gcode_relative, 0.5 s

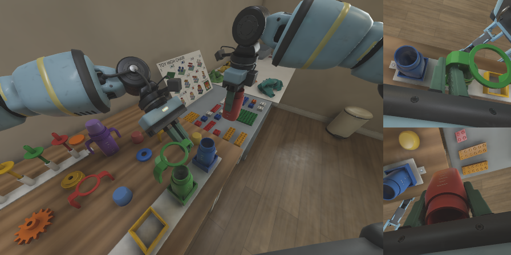R 564 -194 1052, 1 -2 -100, 69 -72 2, 54. L 420 -22 1025, -50 -53 -69, -73 69 -1, 7. Base. Head -7 43. Camera 206 -10 1290, 73 -9 -68, -12 -99 0

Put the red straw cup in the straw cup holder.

T1 G91 G1 X0.0 Y0.0 Z0.0 A0.0 B0.0 C0.0 S48.8
T2 G91 G1 X-8.7 Y-9.9 Z-26.3 A-3.1 B3.0 C-0.2 S0.0
